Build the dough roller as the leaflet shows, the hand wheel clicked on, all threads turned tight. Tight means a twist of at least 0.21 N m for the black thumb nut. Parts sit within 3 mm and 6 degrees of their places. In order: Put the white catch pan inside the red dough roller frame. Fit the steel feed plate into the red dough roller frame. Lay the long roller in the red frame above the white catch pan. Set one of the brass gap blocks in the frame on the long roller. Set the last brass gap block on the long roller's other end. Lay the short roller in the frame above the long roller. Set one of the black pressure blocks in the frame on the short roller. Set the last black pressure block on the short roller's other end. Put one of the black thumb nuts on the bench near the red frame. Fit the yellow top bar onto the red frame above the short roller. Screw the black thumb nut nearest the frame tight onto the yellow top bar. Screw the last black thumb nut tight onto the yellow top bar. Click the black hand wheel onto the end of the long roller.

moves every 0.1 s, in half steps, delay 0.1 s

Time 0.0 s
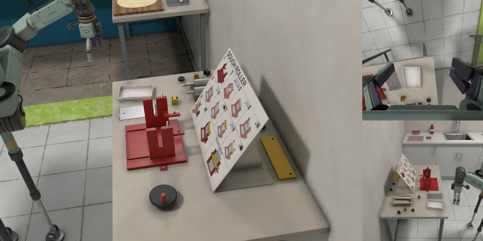C539 R399681594500600500502500600120e318662591

hold
R500496500
R500482500e500482500
R500464500e500464500
R500450500e500452500
R500444500e502448498
R500448500e502452498
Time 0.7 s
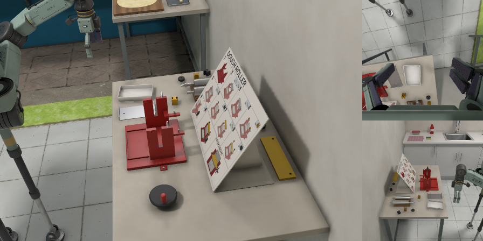C539 R399673594500600500502500600120e319653591

R500454500e502456500
R500456500e500458500
R500462500e500460500
R500468500e498464502
R500482500e495472503
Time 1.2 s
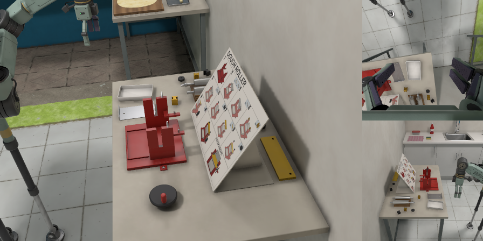C539 R399662594500600500502500600120e319642591

hold
hold
R500500500
hold
hold
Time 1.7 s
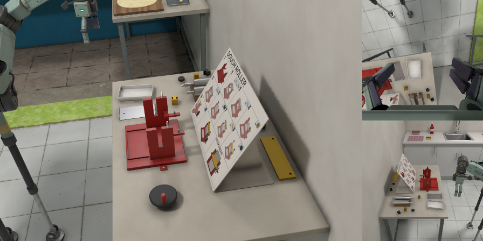C539 R399660594500600500502500600120e318640592

R507498497e503488494
R519498493500500500487e511482494
R537518485e517478493
R554550478e527486498
R563578473500498500500e534498503
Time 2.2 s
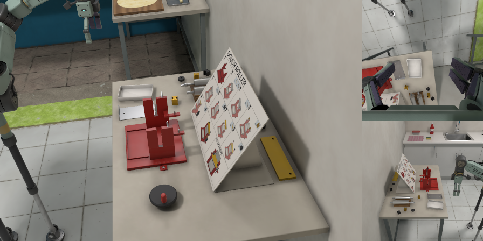C539 R404663592500600500502500600113e322637590

R567586474e543516511
R569588472e550524514
R569586472
R569588472
R569590472500498498500
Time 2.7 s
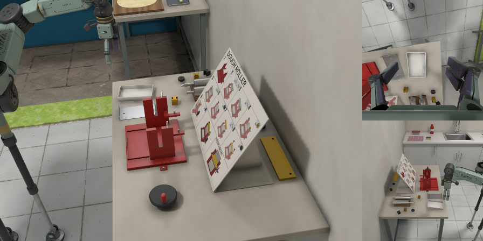C539 R421684585499600500501500600107e335643594

R567588474e560534507
R563584475e558530503
R547576481e544532503
R528562488e526530504
R511536496
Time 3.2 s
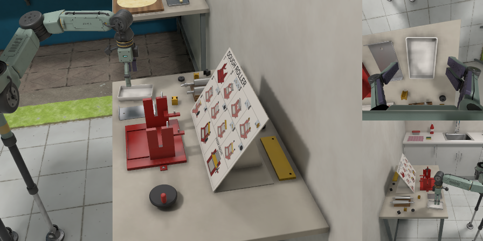C539 R436706579499600500500500600107e348652595

R502514498
hold
hold
R502502502
R504514501
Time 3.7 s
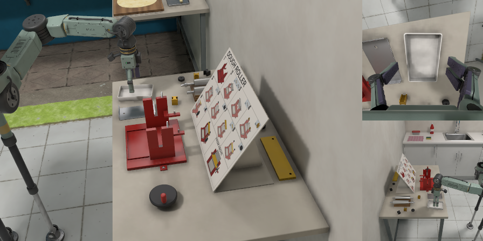C539 R437709578500600500500500600107e348653595

R506530501
R504540499
R502538500
R502530500
R502520500
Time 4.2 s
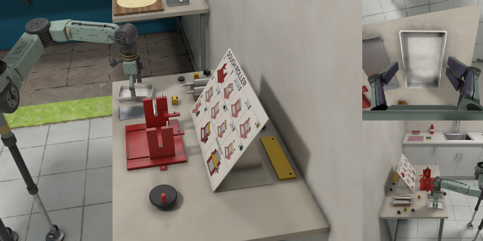C539 R438718579500600500500500600107e349657596

R500510500e500500500
Re496494499
hold
R500500500500500500477
hold
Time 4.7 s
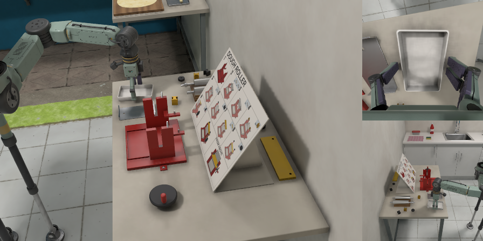C539 R438719579500600500500500600107e349657596

hold
hold
hold
hold
hold
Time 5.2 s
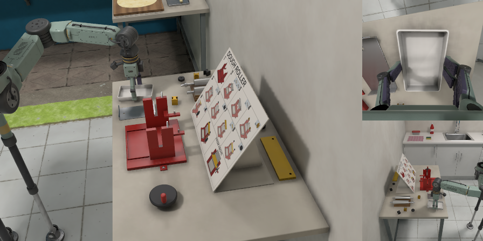C539 R438719578500600500500500600090e349657596

R500500500500500500493
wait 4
R500478500
R500454498500502500500
R502424490500506500500
R503406478500512500500e510454487
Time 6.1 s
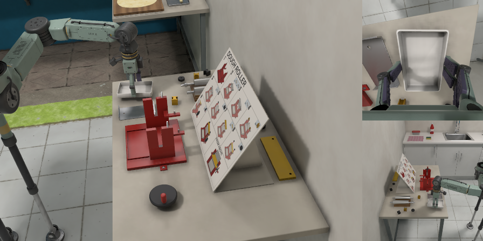C539 R438711578500600500502500600090e349654595

R507400455500522500500e519448483
R510412435500532502500e531456481
R513430413500542502500e540466480
R515444401500548500500e545478481
R514454393500554500500e552482478
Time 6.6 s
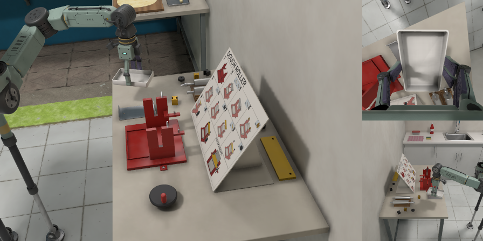C539 R441690560500600500532499595090e357644591

R516458395498554500500e555482474
R516458395498552502500e559482471
R516456393500552500500e564486467
R514456393500552500500e565482461
R516460395500552500500e563482457
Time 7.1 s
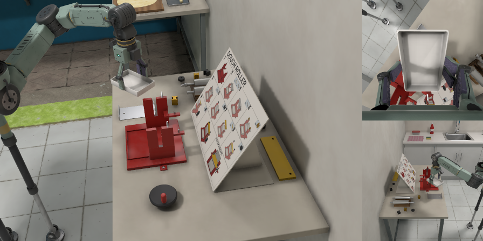C539 R444679533500600501571500570090e372639583

R516458393498554500500e566482452
R517460391498554500500e569486446
R514468393500554500500e568490442
R514484397500552500500e563496443
R513518415500542500500e553512458
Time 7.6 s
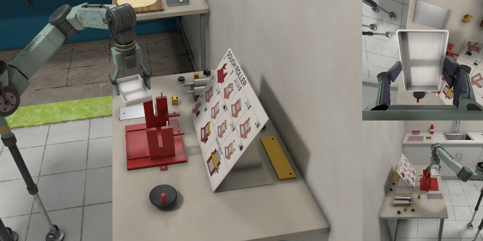C539 R448670506500600500596500529090e389636568

R510552437498530500500e540526476
R505580466498518500500e525540498
R502590486e513542510
R500592498e505542517
R500592500e503542517
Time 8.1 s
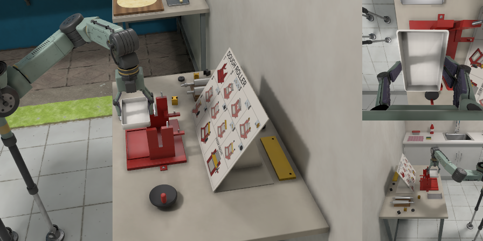C539 R450689497500600500599500515090e396645567

R500590500e504544515
R500586502e504542511
R500572502e503534509
R500556500
R500528500
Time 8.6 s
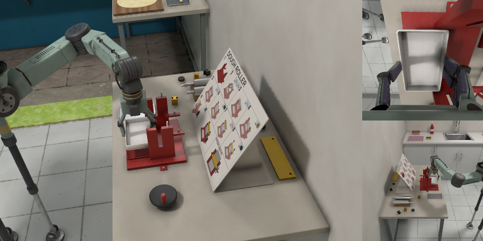C539 R450709497500600500599500515090e396654570

R500510500
R500500500
hold
R500500500
R500512500
R502524498
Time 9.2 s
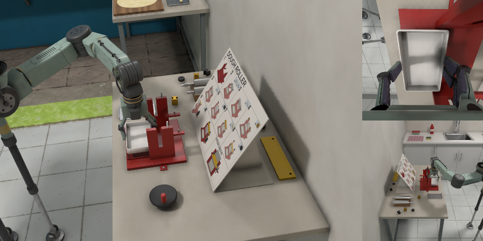C539 R450711497500600500599500515090e397655570

R502530498
R500522498
R500512500
hold
hold
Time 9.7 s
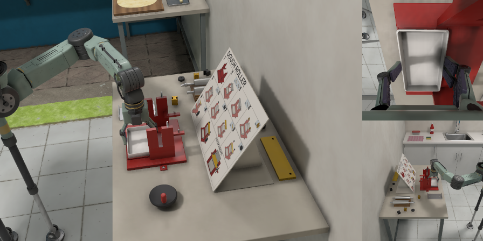C539 R450716497500600500599500515090e397658570

hold
R500500500500500500510
R500500500500500500509
hold
hold
hold
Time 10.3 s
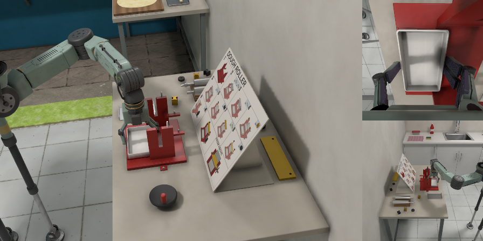C539 R450716497500600500599500515099e397658570

hold
R498478500
R492456501e494472499
R461444504e478464513
R424448505e464468525
R396466508e450478539
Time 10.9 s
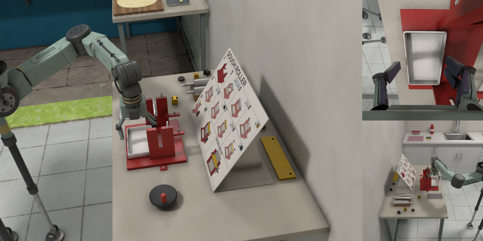C539 R445707497500600500599500515099e393652573

R383482510e443484542
R379492510e443494542
R379494510e444494538
R379496510e444496534
R385500511e444498532
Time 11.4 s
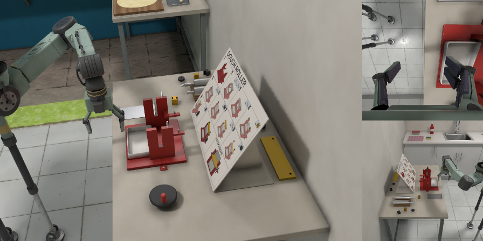C539 R416703499501600500599499515099e378649583

R414514507e462506521
R449526504e480510513
R478524501
hold
hold
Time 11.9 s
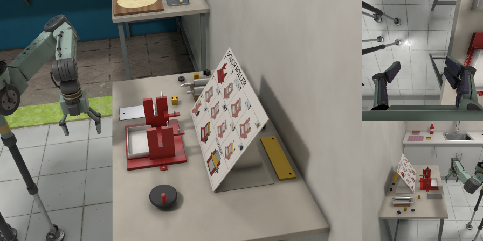C539 R401707501501600500599499515099e373651587

hold
B502502501
B508507504
B517515509
B527523514
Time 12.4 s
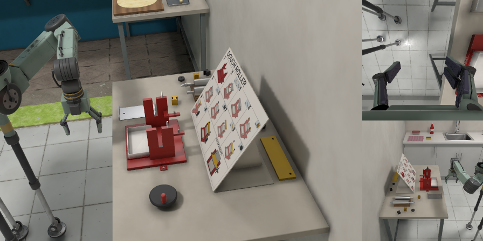C539 R403707504500600500599500516099e375651590

B534531518
B540536522
B545540524
B546541525
B546542524
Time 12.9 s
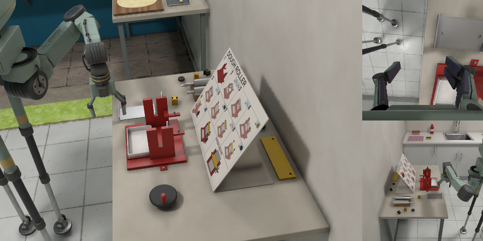C539 R424707533500600500597500524099e389651616

B544540524
B540536521
B533530518
B526524514
B518516510
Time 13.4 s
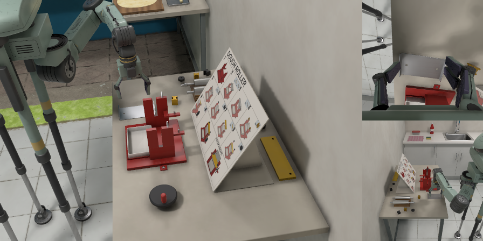C539 R441707561500600500595500530099e400651641

B509507505
hold
hold
hold
hold
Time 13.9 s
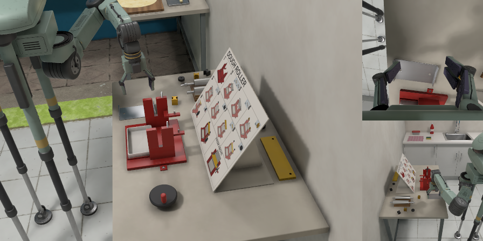C539 R443707564500600500595500531099e401651644

hold
hold
R514486490500504500500
R532478479500510500460
R559490457500518500460
R578512443500524500460
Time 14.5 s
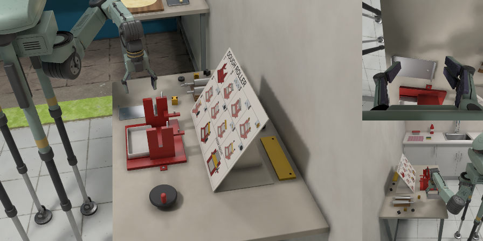C539 R447704561500600500596500527095e405650642

R566532452500520500460e581504460
R541538470500512498460
R516526488500506498460
R505510497500502498460
R500502500500500498465
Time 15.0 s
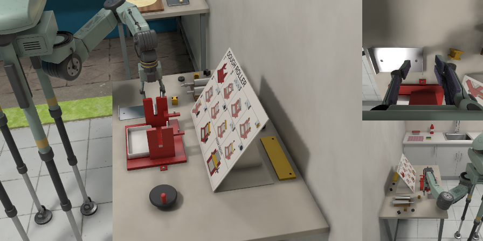C539 R459710552500600500599500515048e422651634

hold
hold
hold
R500514500
R498526502
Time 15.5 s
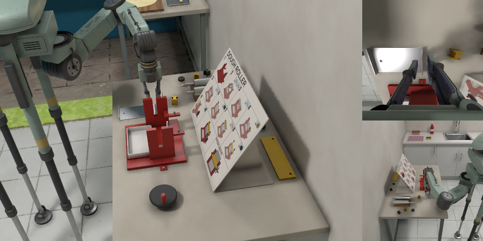C539 R459711552501600500599499515022e422651635

R498534502
R498534500
R498528498
R500518500
R500508500
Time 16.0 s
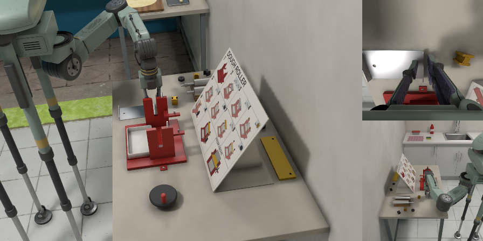C539 R458719552500600500599500515022e423655635

hold
R500502500500500500478
hold
hold
hold
hold
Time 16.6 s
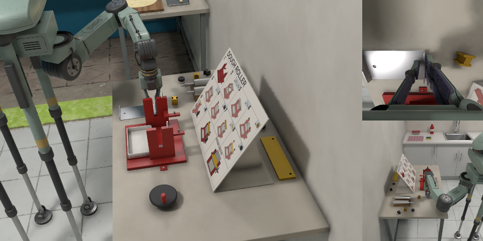C539 R459719552500600500599500515006e423656635

hold
hold
hold
hold
hold
R500478500
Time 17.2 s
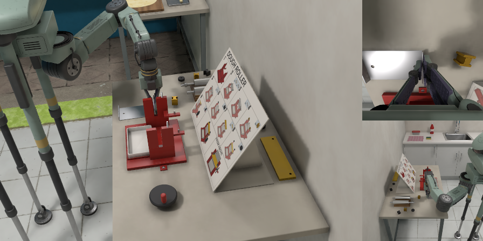C539 R459719552500600500599500515002e423656635

R500450498500502500500e494474497
R505416493500506500500e497458491
R509394483500512502500e509452481
R515386466500522502500e528452466
R522394449500534502500e546458450
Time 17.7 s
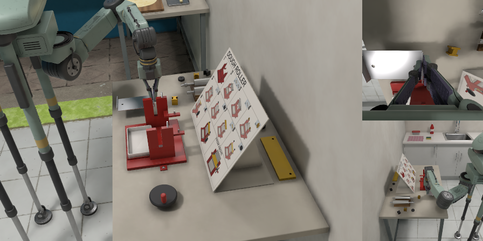C539 R460701550500600500600500509002e424646631

R529408432500544500500e563466435
R535414418500554500500e573470422
R538424411500558500500e574474412
R540430409500560500500e569478405
R543434403500564500500e566482399
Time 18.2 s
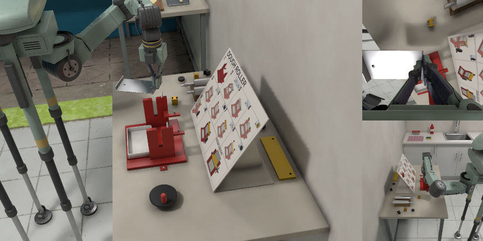C539 R468678531500600500594501466002e441638612

R544440401500566500500e561484392
R544448400500566500500e554488389
R544454398500568500500e546492386
R547464394500570500500e538496382
R547476394500570498500e533500380
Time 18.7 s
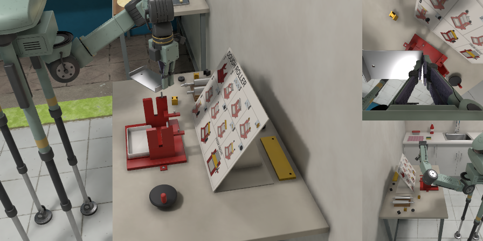C539 R478665508499600501564501423002e453636589

R544506401500564498500e526514395
R537538419500554498500e520526420
R524570447498536500500e521542459
R514590474498518500500e519548495
R505600493e518552515
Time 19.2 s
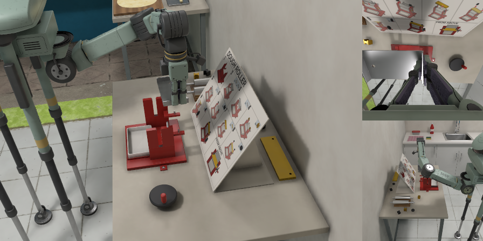C539 R487669486499600502518502402002e460640565

R502596500500502500500e513548518
R500580500e510540516
R502562502
R500532500
hold
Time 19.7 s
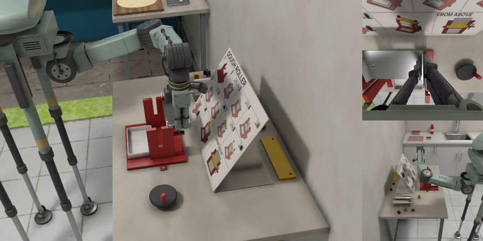C539 R488692485499600501515501401002e463652569

R500500500
hold
hold
R498506500
R498514502
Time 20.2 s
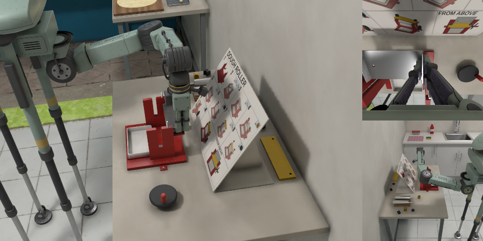C539 R488693485499600501515501401002e463653569

R498518502
R500518502
R500516500
R500514500
R500508500
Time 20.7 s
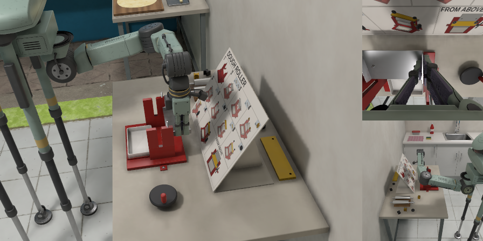C539 R488697485499600501515501401002e464655569

hold
hold
R500500500500500498510
R500500500500500498505
R500500500500500500500
hold
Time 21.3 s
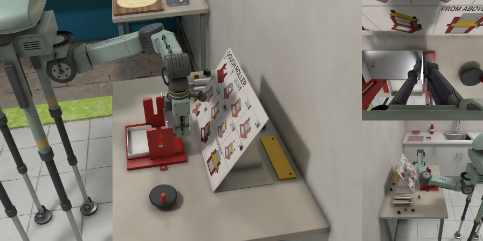C539 R488698485500600501515501401010e464655569

hold
hold
R500478502
R500452502e492468497
R499418504
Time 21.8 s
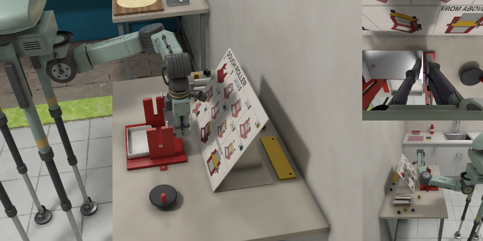C539 R488697485500600501515501401010e464655569

R498404514500500500538
R492430551e486466538
R488472589e474464589
R487504613500498500500e468478614
R486518617e466500616
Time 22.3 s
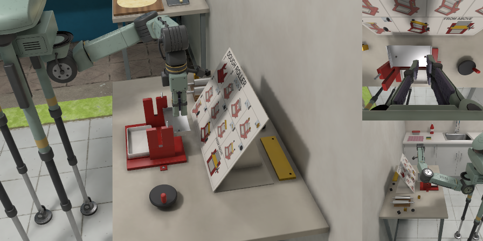C539 R486680497500600501515501401026e458643583

R492524618e467520610
R498524619e459520607
R506522620e446498601
R512524619e441496594
R521522615e449510579
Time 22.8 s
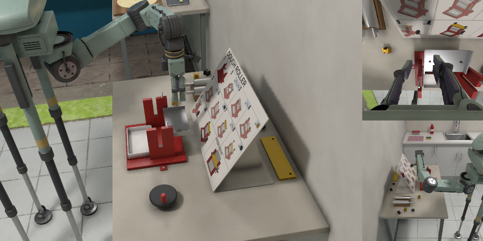C539 R485685528500600500515500401049e446645609

R529524614e457526568
R539522611500498500500e461528559
R548522609e462520549
R555522606e462492535
R561522603e470488524
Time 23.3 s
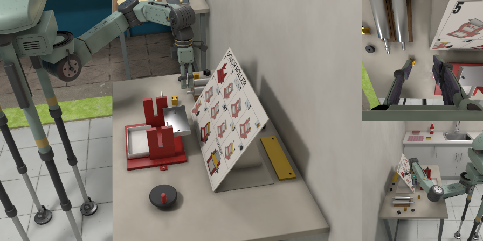C539 R495691556500600500516500401049e436650623

R566518597e486502514
R571520592e501520506
R571524590e506520501
R568526583e511518496
R549532560500498498500e509516497
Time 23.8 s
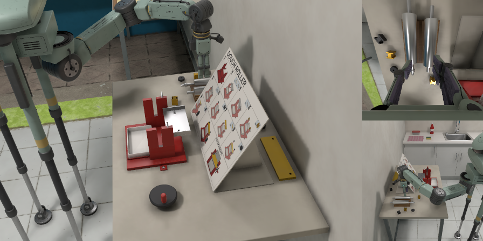C539 R512697581499600500516500401049e435653625

R527536533e506518501
R512526512
hold
hold
hold
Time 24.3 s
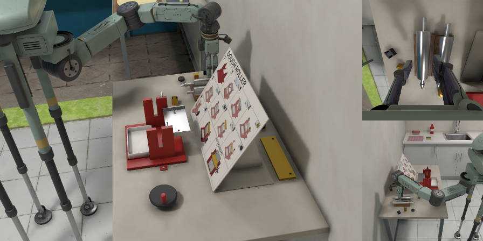C539 R517702587500600500517500401049e436655625

R500500500
hold
R500510500500502500500
R502528498500504500500
R502544498500504502500
R502550498
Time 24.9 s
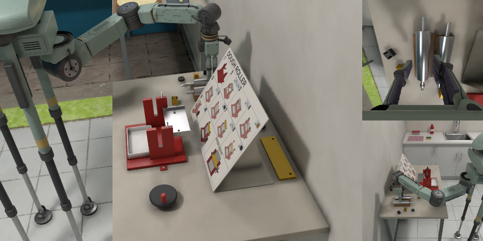C539 R517706587500600500515500401049e436658625

R500544500
R498532500
R500518500
R500508500
hold
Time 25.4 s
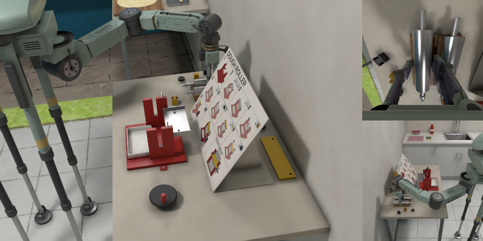C539 R517714587499600500515500401049e436662626

hold
R500500500500500498480
Re498494502
R500500500500500500500
hold
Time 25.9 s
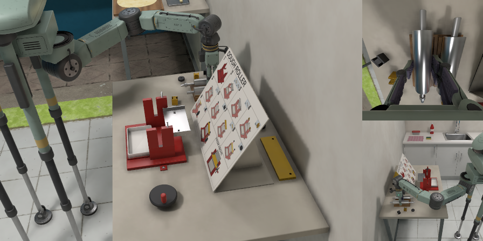C539 R517715587500600500515500401039e436661626

hold
hold
hold
hold
R500478500
R498452498
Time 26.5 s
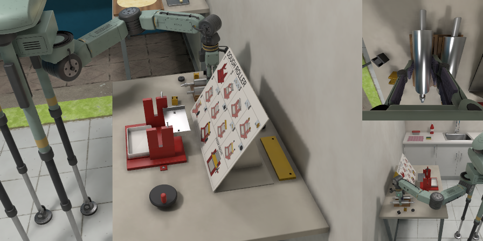C539 R517715587500600500515500401039e436661626

R494416489501496496500e497456493
R487392478501488492500e491444495
R476392460502480488500e482438497
R466402442500472484500e478444501
R455420426499464480500e473448504
